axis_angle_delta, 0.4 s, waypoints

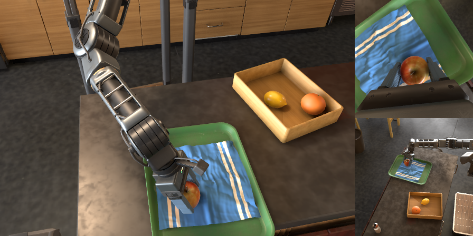R 977 -68 38, 21 36 -91, 86 -51 -1, 65. Camera 1357 -230 750, -65 22 -72, 31 95 0

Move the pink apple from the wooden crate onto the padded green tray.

position: 0.0 0.0 -0.4; gripper: 6.0
